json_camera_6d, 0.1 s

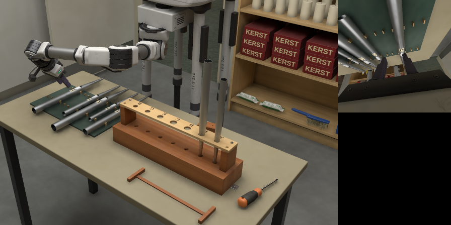R -463 -131 1825, 32 52 79, -78 -32 53, 42. Base. Camera 933, 1 -86 -51
{"arm": {"position": [-0.463, -0.131, 1.825], "rotation": [-0.532, 0.789, -0.308, -0.784, -0.321, 0.531], "gripper": 0.042}, "base": [0.000, 0.000, 0.000]}

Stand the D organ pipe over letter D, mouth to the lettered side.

{"arm": {"position": [-0.478, -0.121, 1.856], "rotation": [-0.534, 0.786, -0.311, -0.787, -0.328, 0.523], "gripper": 0.042}, "base": [0.000, 0.000, 0.000]}
